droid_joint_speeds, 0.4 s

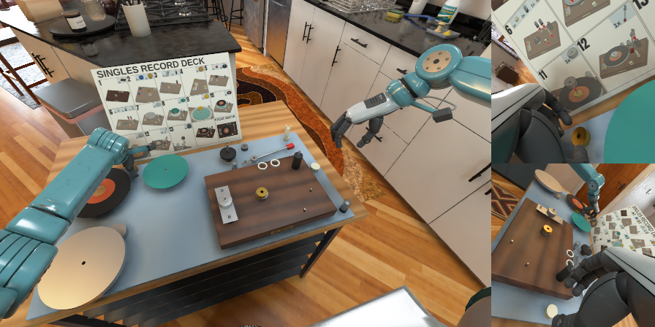R joints 81 79 -78 89 119 -67 -63, 455 -412 172, -1 0 -100, 43 90 0, 38, tips 15 21 124, 24 74 125, 6 73 126. L joints 62 8 -46 46 11 -62 51, 686 190 20, 0 1 -100, -94 -33 -1, 20, tips 17 -22 107, 17 -71 108, 6 -44 74. Torso joints 308. Base. Head -18 49. Camera 143 -24 561, 63 -20 -75, -30 -95 0

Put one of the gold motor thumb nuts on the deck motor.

[0.00, 0.00, 0.00, 0.00, 0.00, 0.00, 0.00, 0.61, 0.000, 0.000, 0.000, 0.000, 0.000, 0.000, 0.000, 0.000, 0.000, 0.00, -0.05, -0.01, -0.16, -0.02, 0.12, 0.01, 0.92, 0.002, -0.025, 0.000, 0.003, 0.015, 0.000, 0.000, 0.000, 0.000, 0.000, 0.000, 0.000, 0.000, 0.00, 0.00]
